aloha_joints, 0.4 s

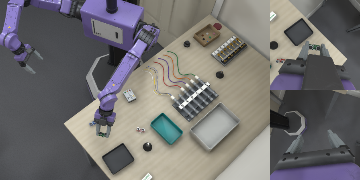R joints -42 122 -125 92 106 103 -99, 499 -256 149, -4 46 -89, 100 8 0, 84. L joints 141 7 14 69 -17 -50 40, 711 241 138, 54 8 -84, 15 -99 0, 41. Torso joints 553. Base. Camera 1142 540 1580, -44 -15 -89, -38 93 3
[2.468, 0.130, 0.238, 1.211, -0.289, -0.881, 0.701, 0.43, -0.740, 2.131, -2.185, 1.599, 1.852, 1.806, -1.732, 0.89, 0.553, 0.000, 0.000, 0.000]

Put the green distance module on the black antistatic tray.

[2.470, 0.129, 0.234, 1.210, -0.287, -0.884, 0.708, 0.33, -0.744, 2.134, -2.184, 1.598, 1.854, 1.803, -1.731, 0.89, 0.553, 0.000, 0.000, 0.001]
